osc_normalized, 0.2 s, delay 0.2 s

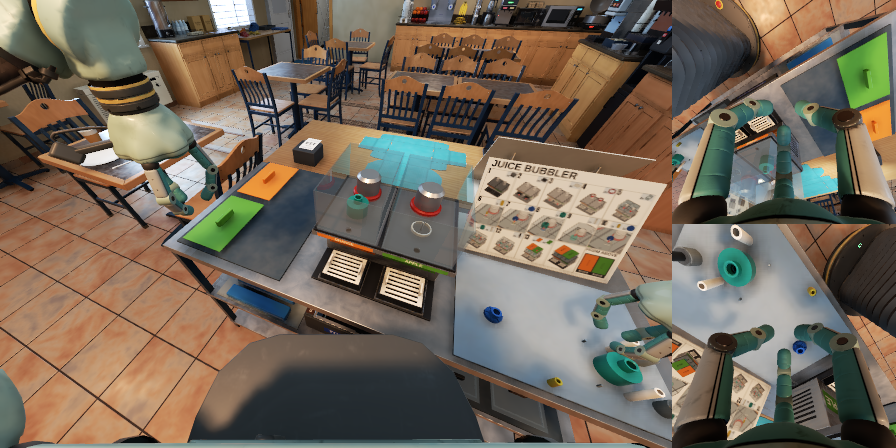R 245 -522 174, 0 1 -100, 8 100 1, 28, tips 0 -22 147, 19 11 147, -19 11 147. L 408 252 365, 0 0 -100, 37 93 0, 30, tips 0 23 147, 20 -11 147, -20 -12 147. Base. Camera 104 -1 613, 70 0 -72, 0 -100 0

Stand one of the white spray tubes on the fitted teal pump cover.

[-0.137, -0.194, -0.079, 0.001, 0.000, 0.015, 0.60, 0.000, 0.000, 0.000, 0.000, 0.000, 0.000, 0.000, 0.000, 0.000, 0.000, 0.000, 0.000, 0.000, 0.000, 0.000, 0.58, 0.000, 0.000, 0.000, 0.000, 0.000, 0.000, 0.000, 0.000, 0.000, 0.000, 0.000, 0.000]
